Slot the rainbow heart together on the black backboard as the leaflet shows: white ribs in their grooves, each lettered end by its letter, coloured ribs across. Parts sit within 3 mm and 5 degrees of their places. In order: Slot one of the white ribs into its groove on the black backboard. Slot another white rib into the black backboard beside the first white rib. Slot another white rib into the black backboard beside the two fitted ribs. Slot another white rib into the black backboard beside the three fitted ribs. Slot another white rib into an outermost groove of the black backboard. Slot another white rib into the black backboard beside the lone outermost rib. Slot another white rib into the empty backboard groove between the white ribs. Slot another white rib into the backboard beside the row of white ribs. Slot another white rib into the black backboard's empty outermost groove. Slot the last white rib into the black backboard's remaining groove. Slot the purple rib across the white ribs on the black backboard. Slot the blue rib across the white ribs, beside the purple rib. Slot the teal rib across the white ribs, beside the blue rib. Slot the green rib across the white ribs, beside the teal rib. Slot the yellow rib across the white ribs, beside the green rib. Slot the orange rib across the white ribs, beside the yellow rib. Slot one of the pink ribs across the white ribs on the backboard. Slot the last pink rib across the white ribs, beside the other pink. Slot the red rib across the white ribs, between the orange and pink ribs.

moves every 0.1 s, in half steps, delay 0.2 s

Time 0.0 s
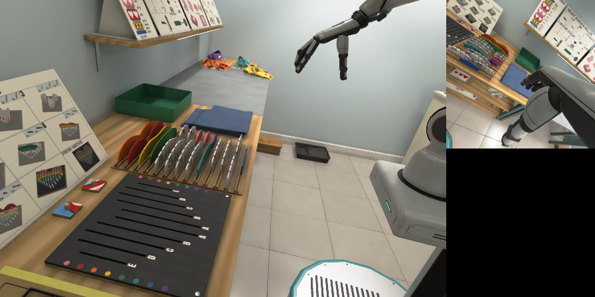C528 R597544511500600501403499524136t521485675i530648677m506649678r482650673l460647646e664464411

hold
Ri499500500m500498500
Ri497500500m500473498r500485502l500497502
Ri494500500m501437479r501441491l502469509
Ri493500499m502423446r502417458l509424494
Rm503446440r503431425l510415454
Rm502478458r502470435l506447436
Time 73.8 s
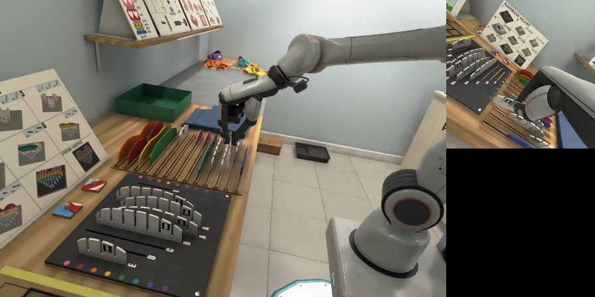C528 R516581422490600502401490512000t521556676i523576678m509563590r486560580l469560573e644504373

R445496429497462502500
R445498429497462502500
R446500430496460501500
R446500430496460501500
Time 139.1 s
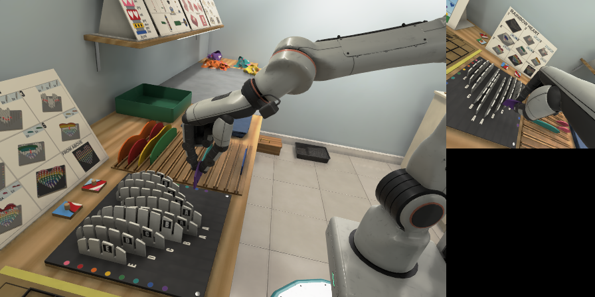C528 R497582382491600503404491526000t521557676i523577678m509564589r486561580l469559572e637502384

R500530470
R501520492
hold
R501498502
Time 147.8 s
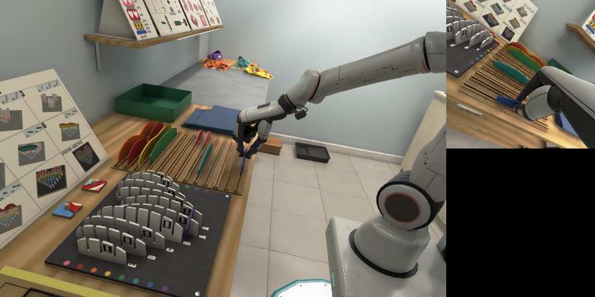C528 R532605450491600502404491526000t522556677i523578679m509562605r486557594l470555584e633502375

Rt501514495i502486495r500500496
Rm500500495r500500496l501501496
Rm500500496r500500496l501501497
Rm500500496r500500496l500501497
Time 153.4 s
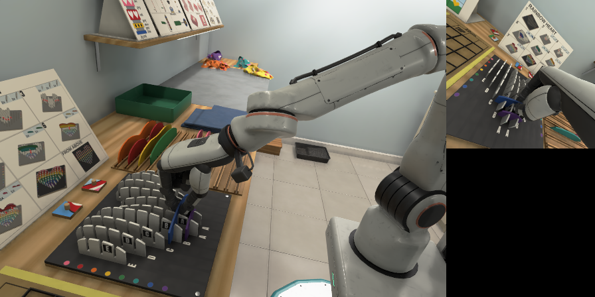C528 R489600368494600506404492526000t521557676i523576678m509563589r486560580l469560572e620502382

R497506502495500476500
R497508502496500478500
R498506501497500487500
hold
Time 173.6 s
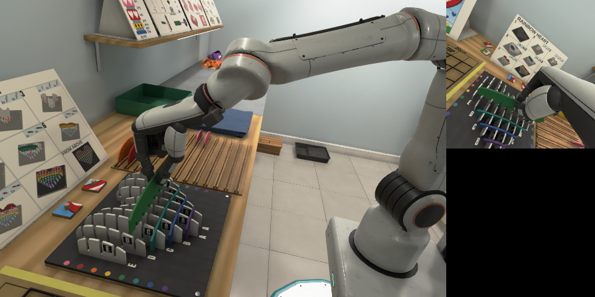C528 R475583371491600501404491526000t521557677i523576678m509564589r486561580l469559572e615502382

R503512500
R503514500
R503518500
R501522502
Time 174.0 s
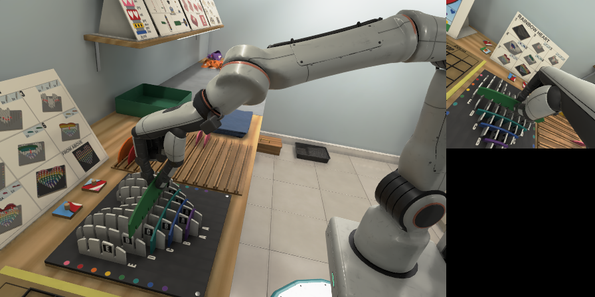C528 R475586371491600501404491527000t521557677i523576678m509564589r486561580l469559572e614502381

R501524502
R503526500
R503526500498500501500
R503526500
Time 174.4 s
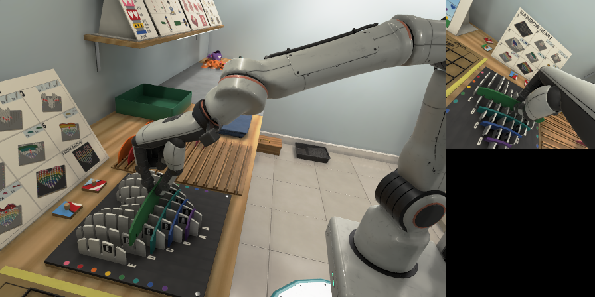C528 R475592371491600502404491527000t521557677i523576678m509564589r486561580l469559572e612502381

R502526503500500500500
R500518503500500493500
R497508502497500487500
R495502504497500482500
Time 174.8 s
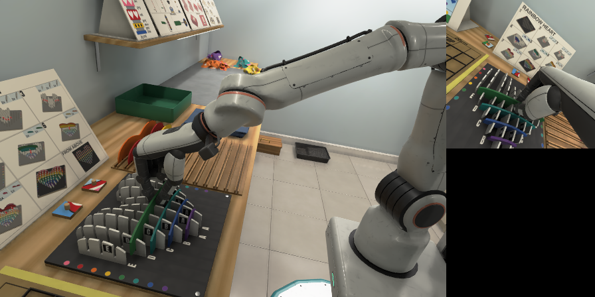C528 R475598371492600501404492527000t521557677i523576678m509564589r486561580l469559572e611503381

R497504502495500481500
R496508501496500478500
R494510502495500474500
R494510502494500472500
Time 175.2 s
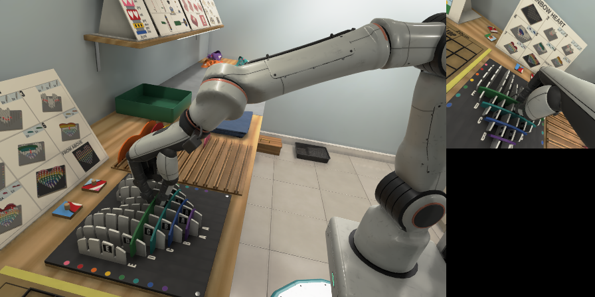C528 R475599371505600498404506527000t521557677i523576678m509564589r486561580l469559572e604504381

R495510504495500476500
R498506501496498485500
hold
hold
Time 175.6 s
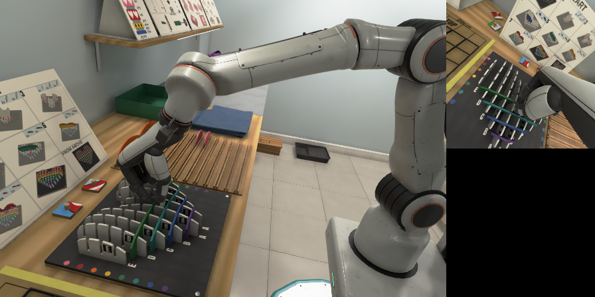C528 R474602371524597495406524526000t521555677i523576678m509564589r486561580l469559572e593508380

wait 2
Rt501508498i501493498
Rt500501500i500501500
R503496500t500499500
Rt500499500i500502500
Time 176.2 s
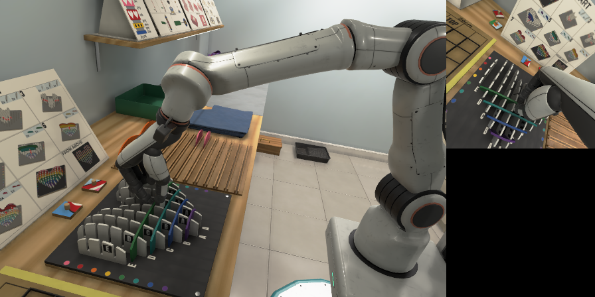C528 R474602371525597495407525525000t521555677i523576678m509564589r486561580l469559572e591508380

R501494502t500498500i500502500
R501490502t500498500i499503500
R502486503t500497499i499503499
R504484502i499503500m500500503r500499502l500499502
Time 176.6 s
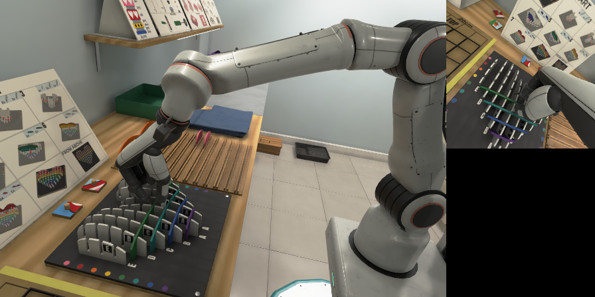C528 R474601371525597495407525525000t521553678i523578678m509564589r486561580l469559572e591508380

R503488500t501499499i500502500m500498509r500500505l501496504
Rm500499506r500499506l501497507
Rt500501500m500498509r500499504l501499504
Rm500499507r500496506l501500503
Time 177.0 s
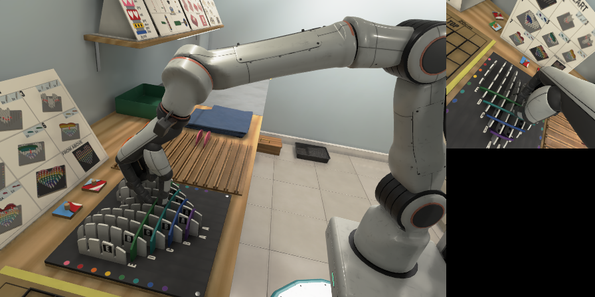C528 R474599371525597495407525525001t521550677i523581678m509564593r486560582l469557574e592508380

R501494502m499499507r500497505l501500502
R501472504r500498505l500500502
R501450512501500502500m500500502r500500503l500500502
R497448542502502506500r500500503l500500502
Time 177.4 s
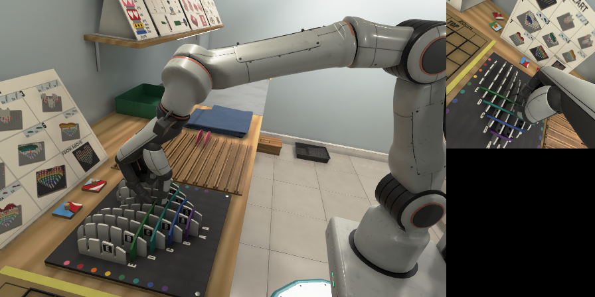C528 R474599371525597495407525525000t521551676i523581678m509562602r486558588l470556579e592508380

R491460577502500509500l501500502
R487478598502500509500l501500503
R487486601502500509500
R487492601502500509500
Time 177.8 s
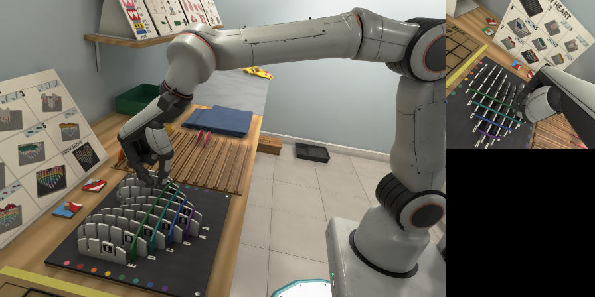C528 R473590378522598496406522526000t521551677i523581678m509562605r486557593l469556582e594507382

R487496601503500510500
R487498601503500510500
R488498603501500512500
R487500601501500512500
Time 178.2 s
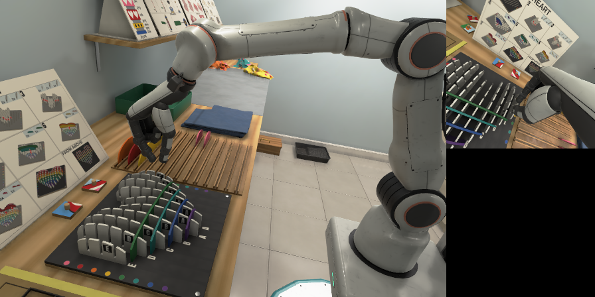C528 R469588400516599497405516526000t521551677i523581678m509562605r486557594l470556584e594507388

R488500600504502512500
R488498600504502512500
R487498601503500510500
R486500599503500510500
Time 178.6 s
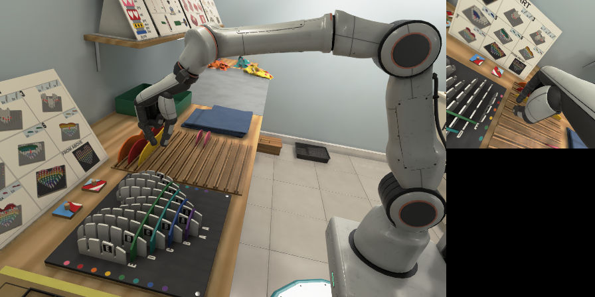C528 R465588425507600498404507526000t521551677i523581678m509562605r486557594l470556585e592509393

R486500599504500512500
R487500601504500512500
R487506598501502512500
R488518595501502512500
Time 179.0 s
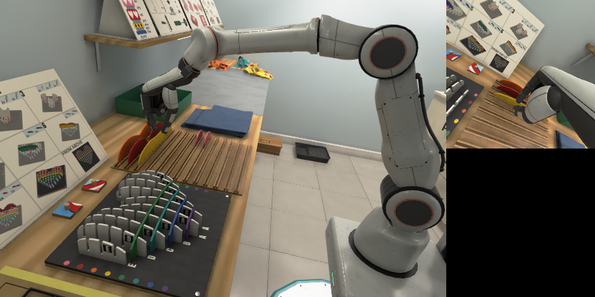C528 R461588447500600500403500526000t521551677i523581678m509562605r486557594l470556585e588512401

R489526584503500510500
R495534552503500508500
R499534518
R501522502
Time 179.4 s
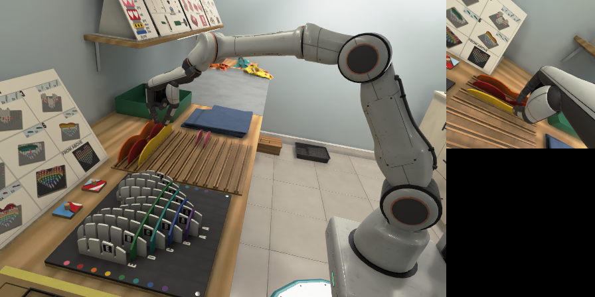C528 R458591468493600501404493526000t521551677i523581678m509562605r486557594l470556585e583517410

hold
R502498499501500502500
hold
hold
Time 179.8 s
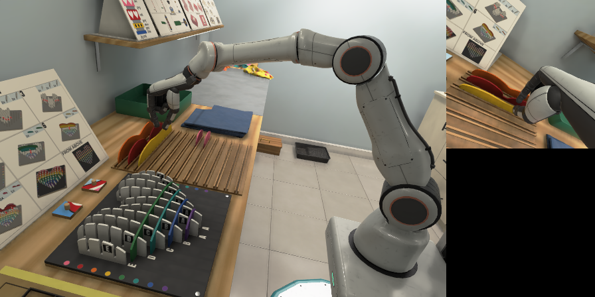C528 R457596471491600502404491526000t521551677i523581678m509562605r486557594l470556585e582518412

hold
hold
R502498496
hold
hold
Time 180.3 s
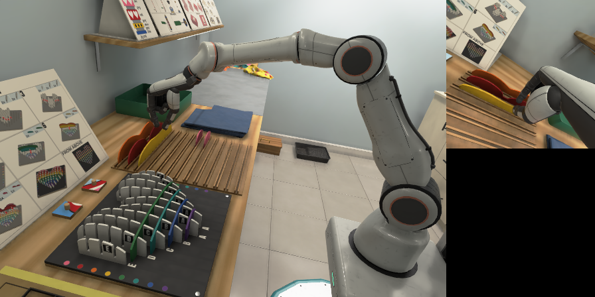C528 R457596471491600502404491526000t521551677i523581678m509562605r486557594l470556585e582518412

hold
R502502499
R502508499
R500514497
R502516499
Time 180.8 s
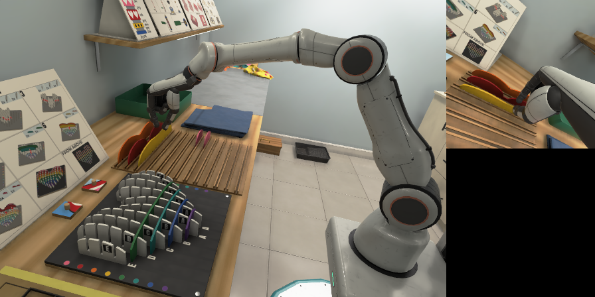C528 R457596471491600502404491526000t521551677i523581678m509562605r486557594l470556585e582518411

R502516499
R502518499
R502518499
R499518498t500502500i500498500
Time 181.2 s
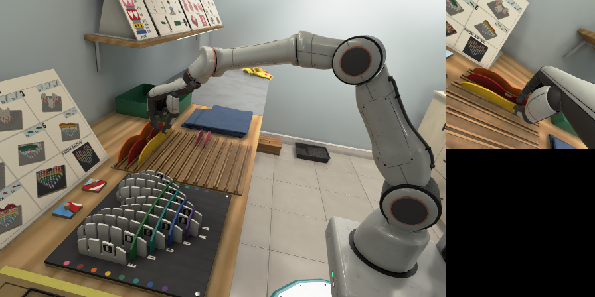C528 R457600470491600502404491526000t521551677i523581678m509562605r486557594l470556585e582519412

R497510500t500505500i500496500
Ri500496500
Rt500505500i501496500
Rt500500499i500498500
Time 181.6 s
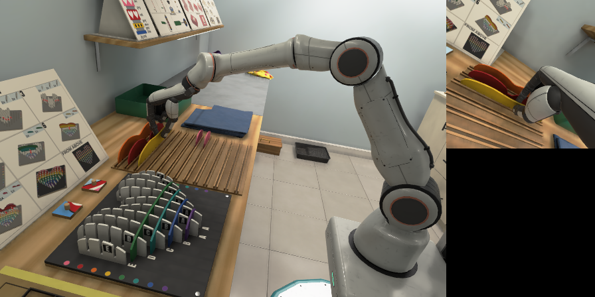C528 R457604470491600502404491526000t521552677i523581678m509562605r486557594l470556585e581519412

Rt501505498i501495498m500500499r500500499l500500499
Rt501510496i502489496m500500496r500500496l500500496
Rt501515495i502486494m500500495l501501496
Ri502487495m500500495r500500496l501501496
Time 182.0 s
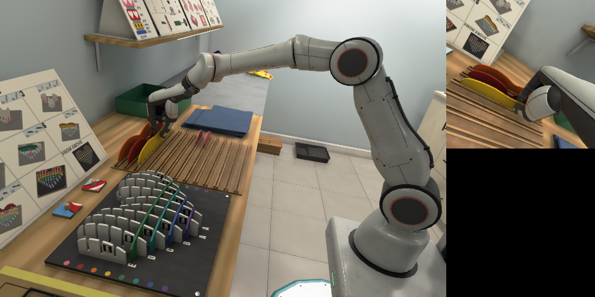C528 R456604470491600502404491526000t521555676i523578679m509562605r486557594l470556585e581519412

Rm500500495r500500496l501501496
Rm500500496r500500496
R503494500m500500496r500501496l500501497
R503472500m500500496r500501496l500501497
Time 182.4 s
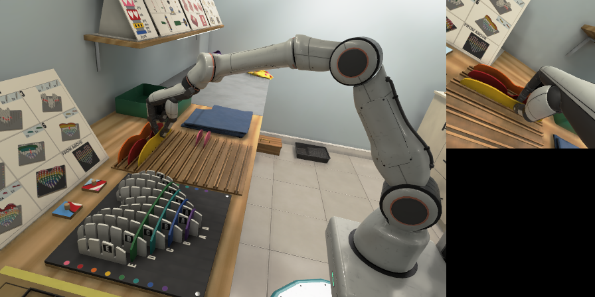C528 R456604470491600502404491526000t521556676i523576677m509562598r486557588l470557579e581519412

R502444499
R502414499m500500496r499501496l500501497
R502404493
R506414465t502513496m500501497r499502498l500501498
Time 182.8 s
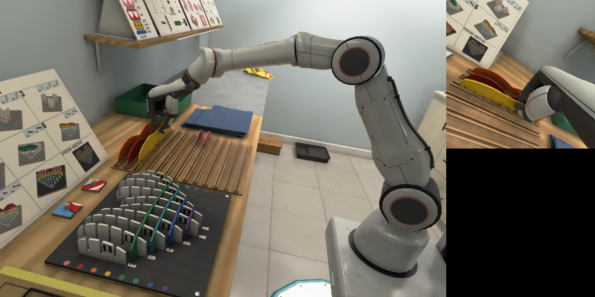C528 R457598470491600502404490526000t521556676i523576677m509562594r486558583l470558575e582518411

R510434431
R514460406m500502498r500502499
R516478399
R515490395
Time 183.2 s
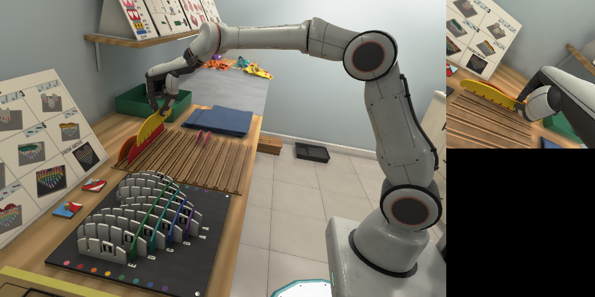C528 R457582465490600502404490526000t521557676i523576678m509563590r486559581l469559573e586514406

R516494397
R518498395
R518498395
R515498395
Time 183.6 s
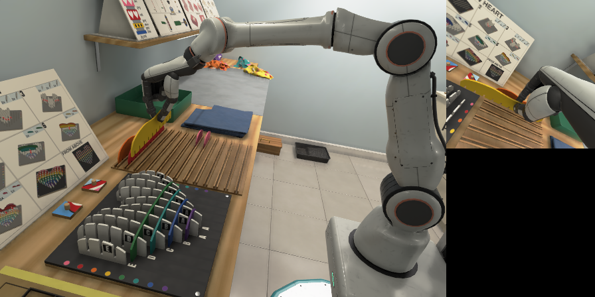C528 R460578443490599502404490526000t522557676i523576678m509565589r486560580l469559572e595508396

R515498395
R516498397
R518498398
R516500397
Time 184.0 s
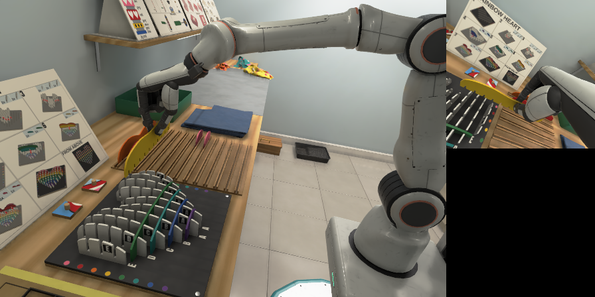C528 R464578420490599502404490526000t522557676i523576678m509565589r486560580l469559572e603505389

R516504397
R516510402
R515516411
R511524436
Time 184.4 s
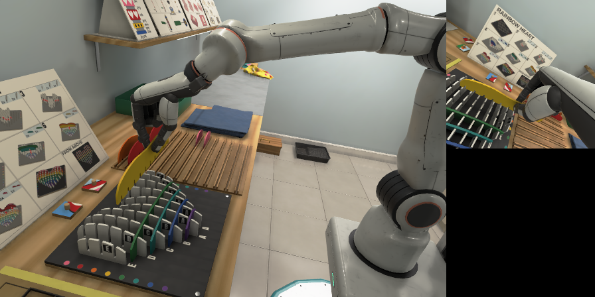C528 R467578394490600502404490526000t522557676i523576678m509565589r486560580l469559572e609503384

R508526464
R505516486
hold
hold
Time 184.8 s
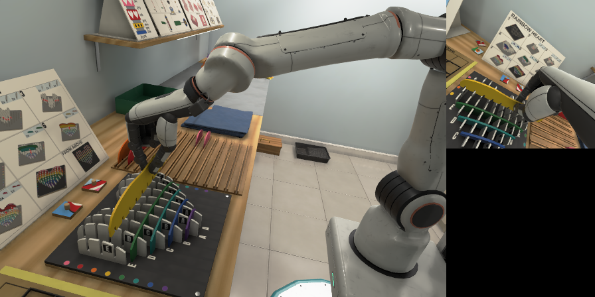C528 R469583380491600502404490526000t522557676i523576678m509565589r486560580l469559572e610503382

hold
hold
hold
hold
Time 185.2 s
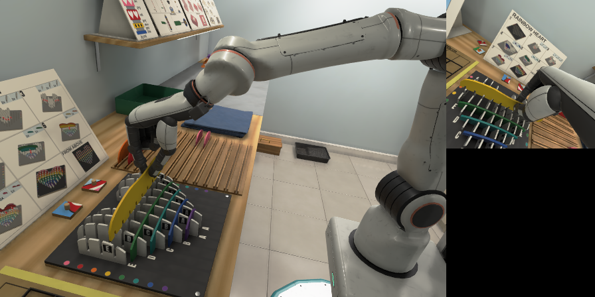C528 R470584379491600501404491526000t522557676i523576678m509565589r486560580l469559572e610503382

R502498503
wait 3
R501504502498502501500
R502510503
R504512502496500501500
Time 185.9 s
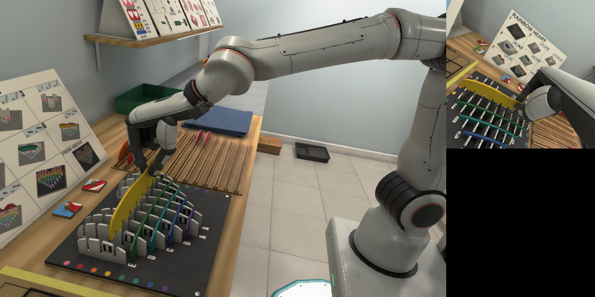C528 R470584379491600501404491526000t522557676i523576678m509565589r486560580l469559572e610503382

R504510502496500501500
R502514503
R501520502
R500530500499500496500
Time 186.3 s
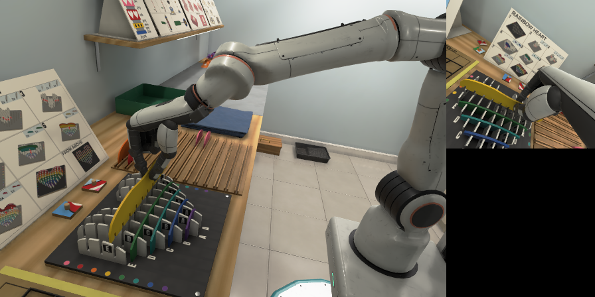C528 R470587379490600499404491526000t522557676i523576678m509565589r486560580l469559572e610503382

R498536501497500490500
R497538502497500487500
R498536504497500487500
R497524502498500484500
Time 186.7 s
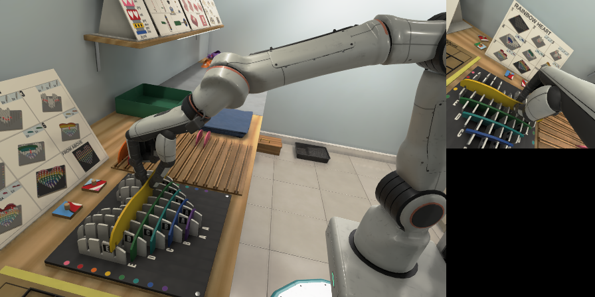C528 R469593379494600498404495527000t522557676i523576678m509565589r486560580l469559572e606504382

R497512502497500480500
R496504501496500478500
R497506502495500476500
R496512501495500476500
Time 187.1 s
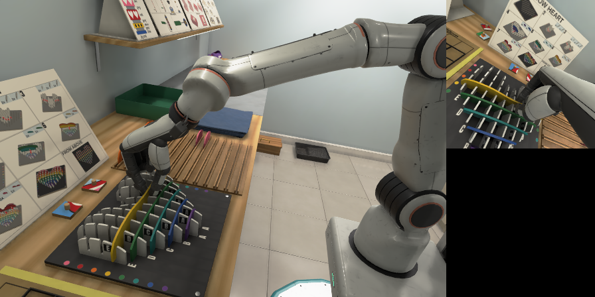C528 R469599380507600496404508527000t522556676i523576677m509565589r486560580l469559572e597506382

R496514501495500476500
R498508501496500485500
R501502502
R503498500t503515495i502489496r500501499
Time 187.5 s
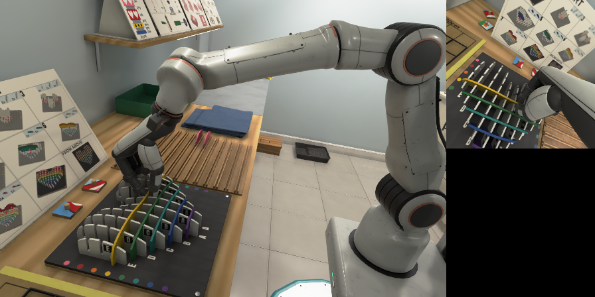C528 R469602379525597492407526526000t521555676i523576677m509565589r486560580l469559572e586511383

R503498500500500500500
Rt502512496i501492497
Rt500504499i500497499
Rt500499500i500501500r500499500
R501498502t500499500i500501500
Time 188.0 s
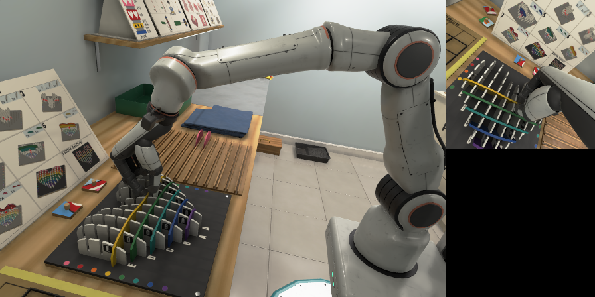C528 R469602379527596492408528526000t522555676i523576677m509565589r486561580l469559572e585511383

Rt500498500i500502500
hold
hold
hold
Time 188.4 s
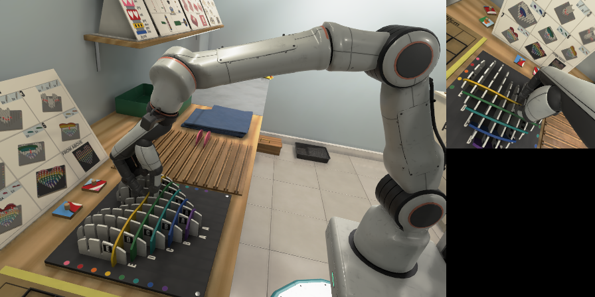C528 R468602379527596492408528526000t521553677i523578678m509565589r486560580l469559572e585511383

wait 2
R503496500
R503494500t500499500i499502500m500497505r500498506l501498505
R501490502m500497506
R501486502m500499504r500499506l500499504
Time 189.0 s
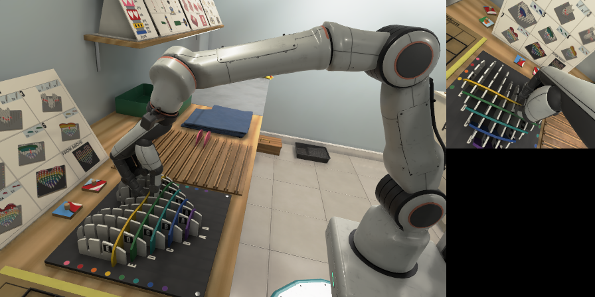C528 R469602379527596492408528526000t521552677i523578678m509564589r486560580l469559573e585511383

R501486502i500501501m500497505r500499506l500500504
R503490500m500497506r500499506l500500504
Ri500501500r500500505l500500502
Rm500500503r500500503l500500502
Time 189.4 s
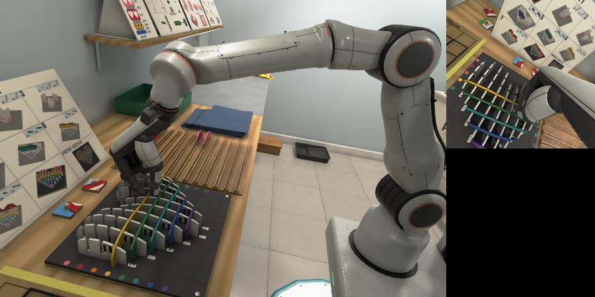C528 R468600380527596492408528526000t521551677i523581678m510560597r486557589l469557579e585511383

Rm499501503l500500502
R502494503r500500501
R502472503m500501502l501499502
R499450508m500501502
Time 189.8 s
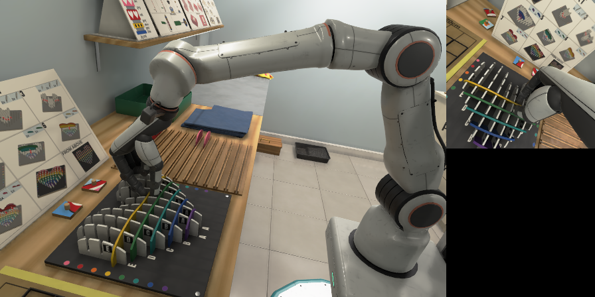C528 R469599379527596492408528526000t521551677i523582678m509559602r486557593l469557582e585511383

R491446537501500504500m500501502
R482458572503500508500m500501502l501499501
R478474593502500509500m500501502
R476486597502500509500m500501501
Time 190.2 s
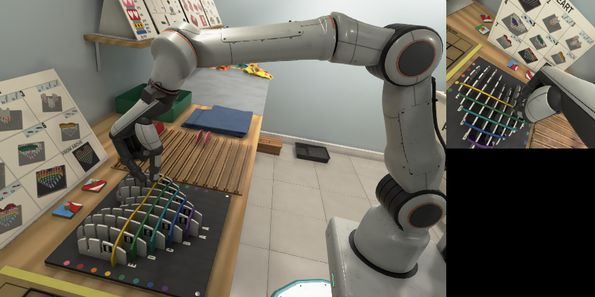C528 R467591383526596493407527526000t521551677i523582678m509560604r486557593l470556584e586511384

R476494599503500510500
R474494598503500510500
R476498597503500510500
R476500599504500512500
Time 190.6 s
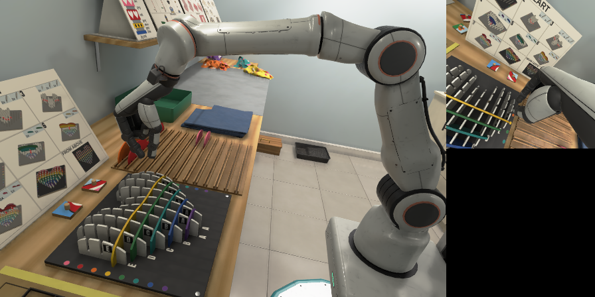C528 R461588406519598494405519526000t521551677i523582678m509562606r486557593l470555584e584512389

R476498599504500512500
R474498598503500510500
R474498598503500510500
R474498598504500512500
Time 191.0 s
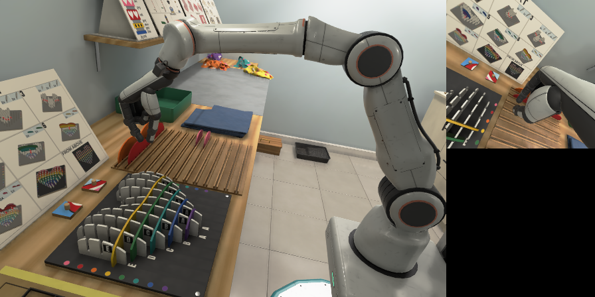C528 R454588428512599497404512526000t521551677i523582678m509562606r486557593l470555584e580516396

R476498597504500512500
R476500597504500512500
R474504598504502512500
R475510595501502512500
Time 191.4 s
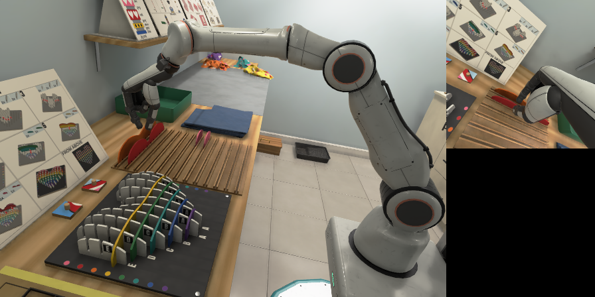C528 R448588450505600499403505526000t521551677i523582678m509562606r486557593l470555584e574522405

R475522590501500512500
R480532576503500510500
R489538544503500508500
R497536512
